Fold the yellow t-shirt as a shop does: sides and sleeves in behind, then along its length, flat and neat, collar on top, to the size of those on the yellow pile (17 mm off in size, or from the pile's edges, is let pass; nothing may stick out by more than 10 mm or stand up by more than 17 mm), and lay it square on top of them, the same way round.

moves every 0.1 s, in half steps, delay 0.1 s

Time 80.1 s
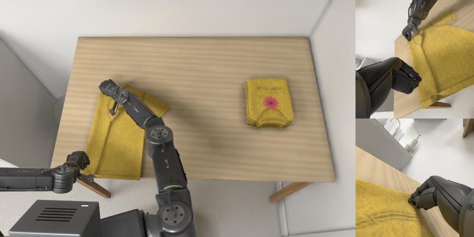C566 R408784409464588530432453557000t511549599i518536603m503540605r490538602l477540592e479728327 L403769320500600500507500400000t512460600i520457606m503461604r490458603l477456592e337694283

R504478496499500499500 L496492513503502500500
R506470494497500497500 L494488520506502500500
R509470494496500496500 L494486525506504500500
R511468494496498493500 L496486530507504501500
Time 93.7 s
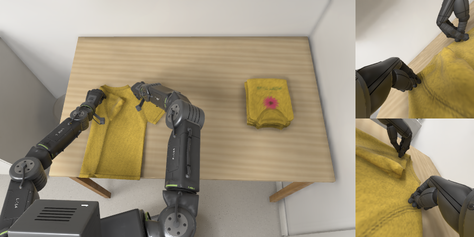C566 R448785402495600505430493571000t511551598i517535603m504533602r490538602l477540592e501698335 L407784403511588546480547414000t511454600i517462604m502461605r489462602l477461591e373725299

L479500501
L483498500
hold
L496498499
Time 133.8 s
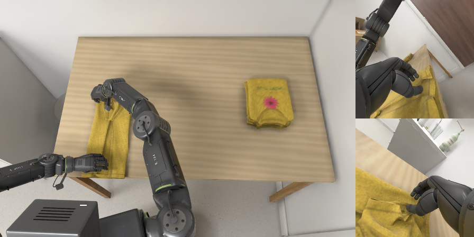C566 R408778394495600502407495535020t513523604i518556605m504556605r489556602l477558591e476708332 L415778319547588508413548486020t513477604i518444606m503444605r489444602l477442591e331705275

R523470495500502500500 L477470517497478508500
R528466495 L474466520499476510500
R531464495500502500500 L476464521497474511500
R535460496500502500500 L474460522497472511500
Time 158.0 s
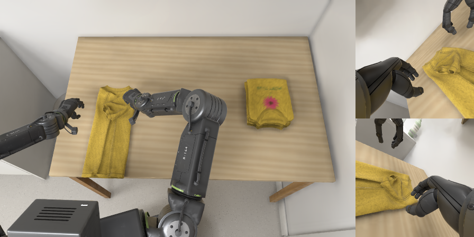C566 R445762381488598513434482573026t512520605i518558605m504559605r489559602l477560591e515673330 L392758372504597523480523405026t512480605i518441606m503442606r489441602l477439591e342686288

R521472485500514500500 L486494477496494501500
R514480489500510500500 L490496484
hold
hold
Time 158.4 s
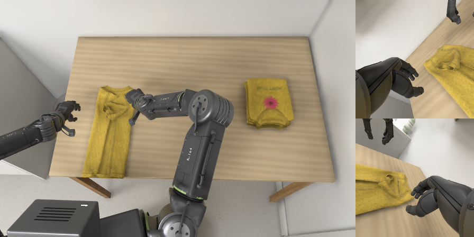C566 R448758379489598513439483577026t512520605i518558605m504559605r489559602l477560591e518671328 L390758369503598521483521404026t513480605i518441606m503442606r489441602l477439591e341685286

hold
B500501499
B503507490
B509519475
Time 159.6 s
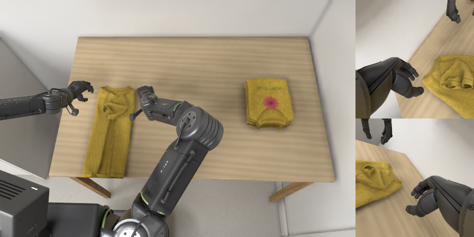C566 R459758384494599516466483592026t512520605i518558605m504559605r489559602l477560591e510670313 L400758393510598519454521414026t513480605i518441606m503442606r489441602l477439591e328685329

hold
hold
hold
hold
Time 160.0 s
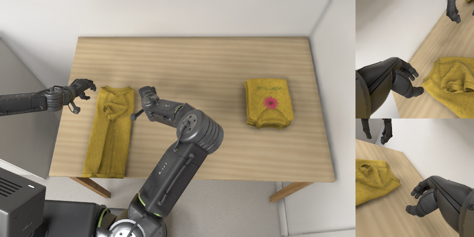C566 R460758383494598516467482593026t512520605i518558605m504559605r489559602l477560591e510670313 L402757393510598519452521415026t513480605i518441606m503442606r489441602l477439591e328685331

hold
hold
hold
hold
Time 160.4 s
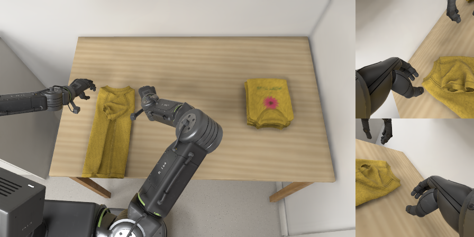C566 R460758384494599516467483593026t512520605i518558605m504559605r489559602l477560591e510670313 L401758393510598519453521415026t513480605i518441606m503442606r489441602l477439591e328685331

Rt501500500i500501500
Rt515507500i501512501m500505502r500501500
Rt534522493i502531497m499525503r499511502l498505500
Rt541538480i503547487m499545498r498530500l494517498
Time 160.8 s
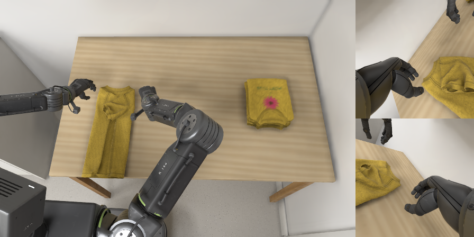C566 R460758384494599516467483593030t529527604i519572606m503567608r489562603l477562591e510670313 L401758393510598519453521415026t513480605i518441606m503442606r489441602l477439591e328685331

Rt528549467i504545479m500553486r497551487l491530490
Rt502547464i502527483m501543478r497547479l492531485
Rt489531476i501512489l495524484
Rt492513490i500505495r499511490
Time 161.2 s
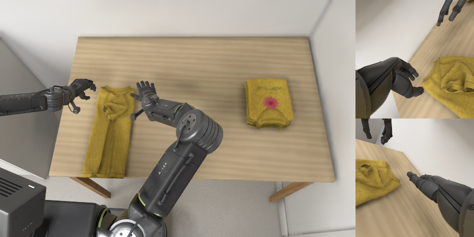C566 R460758384494598516467483593026t553582566i522616586m504625590r486617586l467597578e510670313 L402758393510598519453521415026t513480605i518441606m503442606r489441602l477439591e328685331

Rt494504498i501504495m500504496r500504496l499506494
R494502497500498500500t496502500r500503498 L497498497
R483508494503490503500 L490496493
R466518491507480507500t498501499e523552500 L483494489
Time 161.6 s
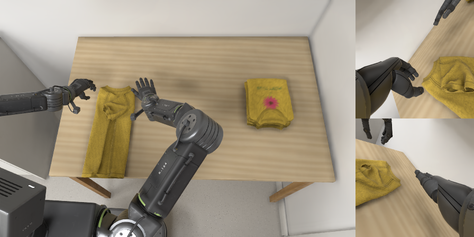C566 R459758384493598516466482592025t547587563i523620581m504629586r485622582l466603572e510671313 L401758393510598519453521415026t513480605i518441606m503442606r489441602l477439591e328685331

R456526487511472509500e534578497 L476494484
R449530485513468510500e531588497 L472492483
R446532485513466510500e520586500 L472492480500498500500
R445534487514464511500 L470492479
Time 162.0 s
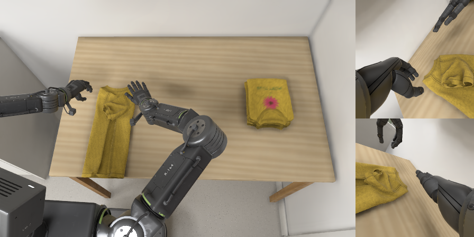C566 R451763382486597520452475584025t546587563i523620581m504629586r485622582l466603572e515683313 L397757391510598519453521414026t513480605i518441606m503442606r489441602l477439591e323684328

R442534487513464513500 L470494476
R442536487513464513500 L470494473497498500500
R442538487513464513500 L471494470
R442540487513464513500 L472494469499496501500
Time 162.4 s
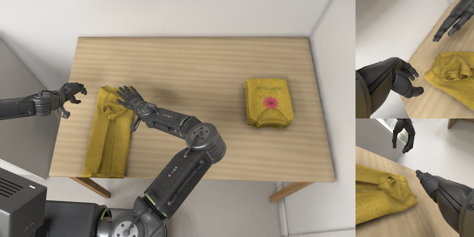C566 R441769380475594523437466570025t546587563i523620581m504629586r485622582l466603572e515697313 L392756387510598518454521414026t513480605i518441606m503442606r489441602l477439591e318684325

R446540488513466510500 L475496466499496501500
R449540488513466510500 L476496464499496501500
R453540490511470509500 L479496462497496500500e477494483
R459540490510472510500 L480498460497494500500e477494483
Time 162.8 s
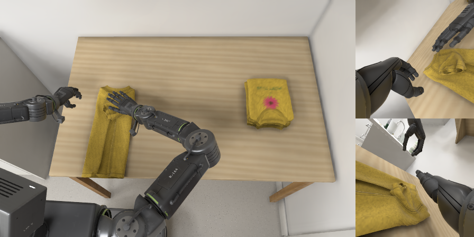C566 R432776379465591523427458554025t546587563i523620581m504629586r485622582l466603572e513710314 L388755381509598518456520413026t513480605i518441606m503442606r489441602l477439591e313684321

R463538491508476509500 L485498459e483498486
R469538491507478507500 L486500457497494500500e477510483
R475536494506482506500 L489498457e475520480
R482534496504486504500 L490498456496494501500e476520481
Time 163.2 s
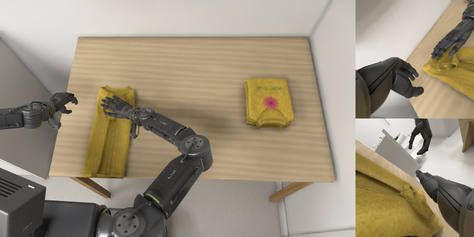C566 R426782378459588522422453542025t546587563i523620581m504629586r485622582l466603572e508719313 L385755374508598517459519411026t513480605i518441606m503442606r489441602l477439591e309685318

R487534496503490503500 L493498456e483512486
R493532496503492503500 L496500456497494503500
R497530497501494501500 L499504456499494501500
R499528499501494501500 L502508456499494501500
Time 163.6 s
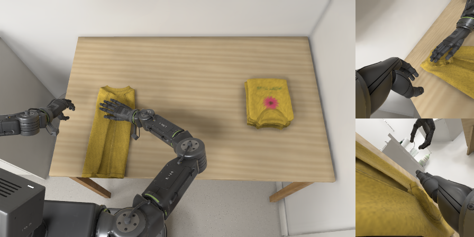C566 R424788377456587520421451537025t546587563i523620581m504629586r485622582l466603572e505725313 L384755367507598516462517409026t513480605i518441606m503442606r489441602l477439591e306687316

R500526500 L503512455497494500500
R500526500 L506514455496492501500
R500522500501498499500 L506516455496492501500
R500520500 L509514458
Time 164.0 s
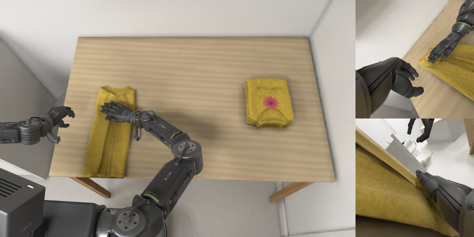C566 R424792378455587520420451535025t546587563i523620581m504629586r485622582l466603572e502728313 L385757360506599515465516408026t513480605i518441606m503442606r489441602l477439591e306689315

R500518500 L509514460499494501500
R500514500500498500500 L507512465499494501500e510506510
L504508476
R501504499
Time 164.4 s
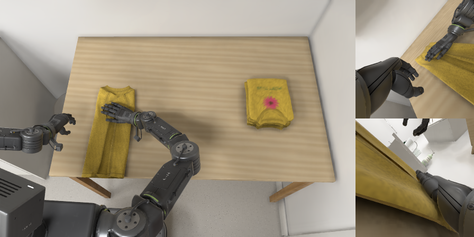C566 R424795378455587519420451535025t546587563i523620581m504629586r485622582l466603572e500730313 L386760355505599514468515406026t513480605i518441606m503442606r489441602l477439591e307691317

hold
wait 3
R500502500
R500506500
R499508499
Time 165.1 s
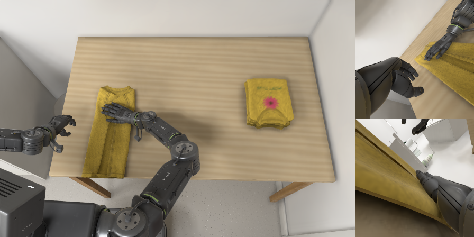C566 R424796378455587519420451534025t546587563i523620581m504629586r485622582l466603572e500730313 L386760354504599514469514406026t513480605i518441606m503442606r489441602l477439591e307690317

R500508497
R500508497
R500508497
R501508499
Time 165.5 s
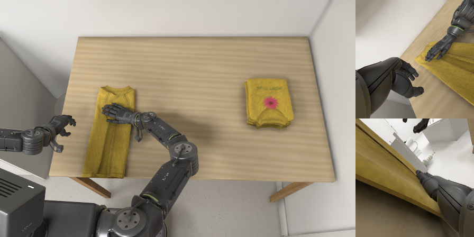C566 R424797378455587519420451534025t546587563i523620581m504629586r485622582l466603572e499732313 L386760354504599514469514406026t513480605i518441606m503442606r489441602l477439591e307690317

R501508499
R501510499
R499508499r500499500
Rt501500500r500499500
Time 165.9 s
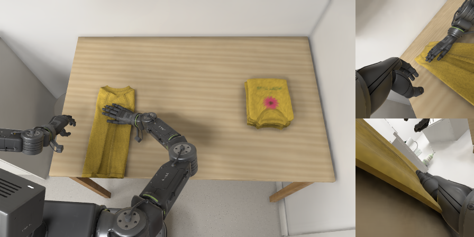C566 R424799378455587519420451534025t546587562i523620581m504629585r485623581l466603572e498732313 L386760354504599514469514406026t513480605i518441606m503442606r489441602l477439591e307690317

Rr500499500
hold
R501504499
hold
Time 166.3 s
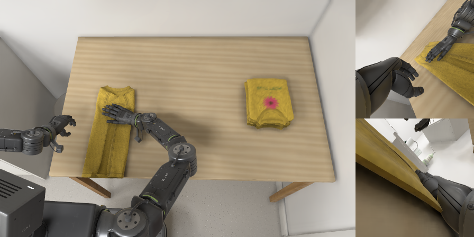C566 R424799378455587519420451534025t547587562i523620581m504629585r485622580l466603571e498732313 L386760354504599514469514406026t513480605i518441606m503442606r489441602l477439591e307691317

Rt499501500r500499502
Rl501500500
Rm500499501r500498503
Rt501500500
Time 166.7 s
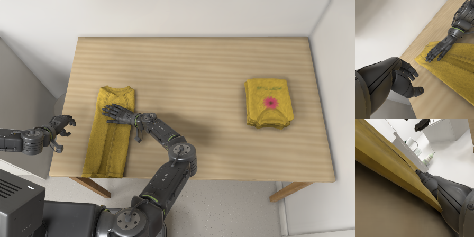C566 R424799378455587519420451534024t547588562i523620581m504629585r485622581l467604571e498732313 L386760354504599514469514406026t513480605i518441606m503442606r489441602l477439591e307691317

Rt499500500l500499500
Rr500498502
Rt499500501
Rr500498502l500500501
Rt499500501l500499502
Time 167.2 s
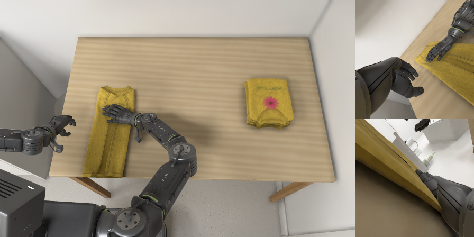C566 R424799378455587520420451534024t547587562i523620581m504629586r485622581l467603571e498733313 L386760354504599514469514406026t513480605i518441606m503442606r489441602l477439591e307690317

R501498499t498501500l500500501
R501492499t501500500r500498503
R500484497t501500500
R500472497499502499500
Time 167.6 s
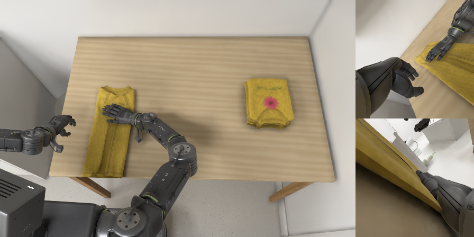C566 R424798378455587519420451534024t547587563i523620581m504629586r485622582l467603572e499732313 L386760354504599514469514406026t513480605i518441606m503442606r489441602l477439591e307691317

R500462497499502496500t501500500
R499456499499502496500t499500500r500501499
R500452497499502496500t499500500r500502497
R500450497496504496500
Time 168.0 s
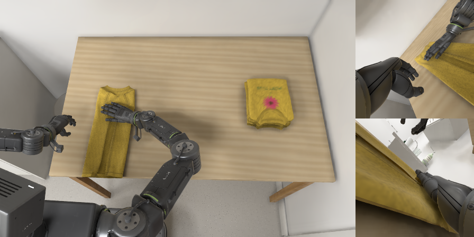C566 R424793378457588519419453536024t547587563i523620581m504628586r485621583l467603572e502726314 L386760354504599514469514406026t513480605i518441606m503442606r489441602l477439591e307690317

R501448496496506496500
R509444492496510493500
R516442482494516491500
R527440473493524487500r500502497
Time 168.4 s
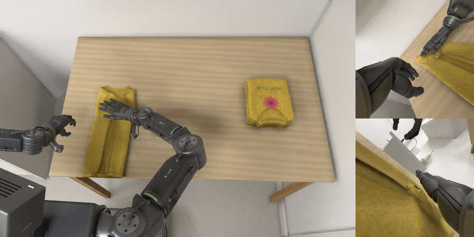C566 R424784378461590519419457540024t547587563i523620581m504628586r486620584l467603572e507716316 L386760354504599514469514406026t513480605i518441606m503442606r489441602l477439591e307690317

R534440463492532486500
R541440459490538484500
R546444455489542486500m500501499
R547450454489542486500
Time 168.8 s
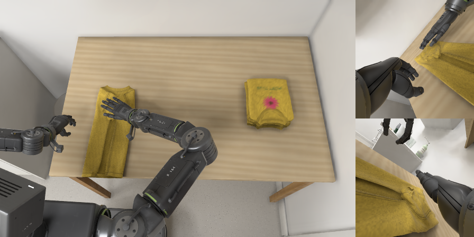C566 R430774372472594521425465557024t547587563i523620581m504628586r486620585l467603572e513700315 L386760354504599514469514406026t513480605i518441606m503442606r489441602l477439591e307690317

R544458454489540489500
R540464455489540489500
R536468456489538491500e519460482
R534472458489538491500e521480479
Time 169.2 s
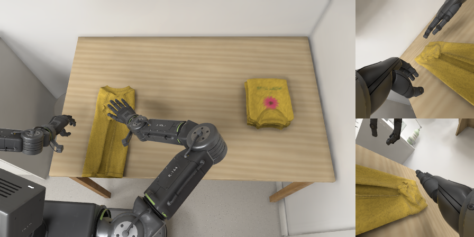C566 R438767365483596521440473575025t547587563i523620581m504629585r486620585l467603572e517689311 L386760354504599514469514406026t513480605i518441606m503442606r489441602l477439591e307690317

R534474458490536493500e526494475
R531478458490536493500e521498479
R530480459490536493500e517498483
R527484462492534494500e511494489
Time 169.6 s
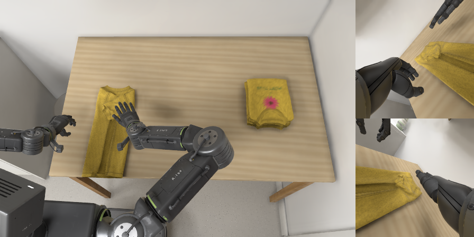C566 R444763358491598518456479588025t547587563i523620581m504629585r486620585l467603572e521689307 L386760354504599514469514406026t513480605i518441606m503442606r489441602l477439591e307691317

R524486465492534497500
R523490466492532497500
R520492469493528499500
R514494477494520497500
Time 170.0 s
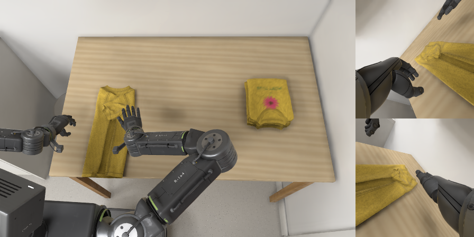C566 R448761352496599515474485595025t547587563i523620581m504629585r486620585l467603572e523688306 L386760354504599514469514406026t513480605i518441606m503442606r489441602l477439591e307690317

hold
R503498494
hold
hold
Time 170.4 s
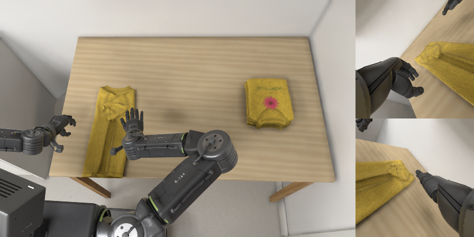C566 R450760350498599513480487597025t547587563i523620581m504629585r486620584l467603572e523688306 L386760354504599514469514406026t513480605i518441606m503442606r489441602l477439591e307690317

Rt501500500i499500501l500500499
Rt513488507i498494507m500496504r500501499
Rt519465522i497486514m500485513r501495505l501498502
Rt505441535i497478517m500476516r502487511l504494507
Rt471426535i497479514m500468514r503478514l507487513
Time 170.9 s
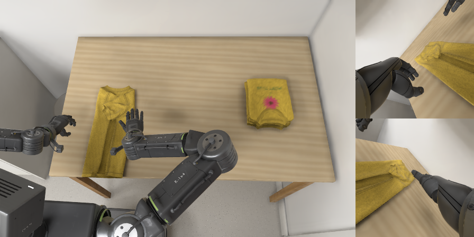C566 R450760350498599513480487597036t563567576i520611591m504619594r486617587l467602573e523688306 L386760354504599514469514406026t513480605i518441606m503442606r489441602l477439591e307690317

Rt453435521i498486508m500477508r503480511l508486512
Ri499490505m500486503r502487506l505492506
Rt481480498r501491503l503496503
Rt492492498
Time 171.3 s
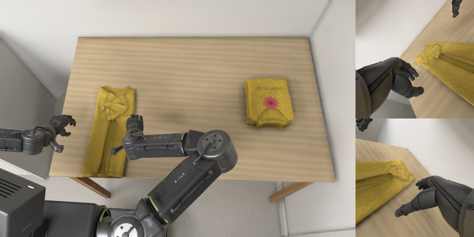C566 R450760350498599513480487597080t521495605i518592603m504591605r490595601l476588586e523688306 L386760354504599514469514406026t513480605i518441606m503442606r489441602l477439591e307690317

Rt494497499 B498500500
B489500500
B474500500
B460500500
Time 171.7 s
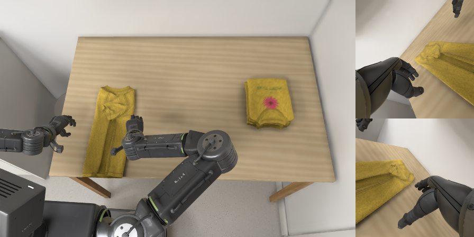C566 R450761348498599513480487597080t514490603i518589604m504590605r490590602l476588586e522688300 L386761352504599513469514406026t513480605i518441606m503442606r489441602l477439591e306690312

B450500500
B443500500
B440500500
B443500500
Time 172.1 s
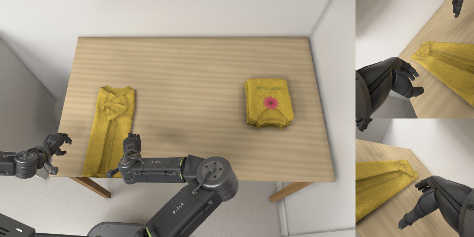C566 R448760324498599513480486597080t513490603i518589604m504590605r490590602l477588586e521688277 L384760328504599514469515406026t513480605i518441606m503442606r489441602l477439591e305690288

B450500500
B460500500
B473500500
B488500500
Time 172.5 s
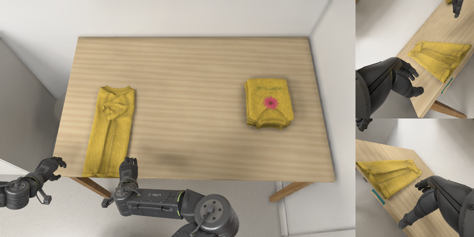C566 R447760304498599513480486597080t513490603i518589604m504590605r490590602l477588586e520688260 L383760308504599514469515406026t513480605i518441606m503442606r489441602l477439591e304690271

hold
hold
hold
hold
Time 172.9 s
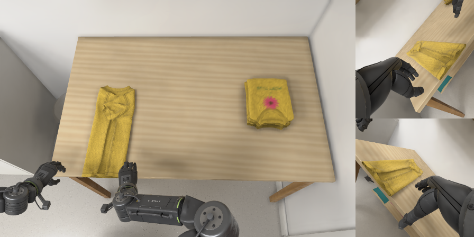C566 R447761304498599513480487597080t513490603i518589604m504590605r490590602l477588586e520688259 L383760308504599513469514406026t513480605i518441606m503442606r489441602l477439591e304690270

hold
hold
hold
hold
